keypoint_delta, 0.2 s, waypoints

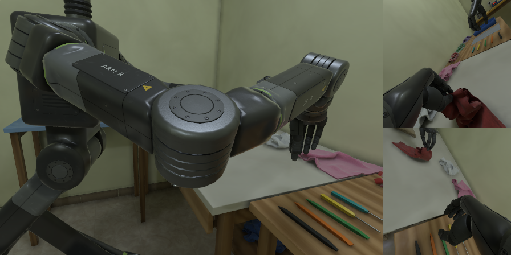R 272 197 521, 0 100 0, 42 0 91, 37, tips 15 21 124, 21 73 125, 4 73 125, -12 73 122, -28 75 109. L 191 238 938, 39 89 -26, -73 47 50, 0, tips 15 -38 124, 21 -51 126, 3 -47 125, -12 -47 122, -27 -49 109. Base. Camera 1139, 1 26 96, 100 -4 0

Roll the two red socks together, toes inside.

R500500499502500505498500497t500500500i500500500m500499500r500499500l500500500 L477507506526488496526484500t505470486i498521490m502509495r500499500l500500500 B501500500
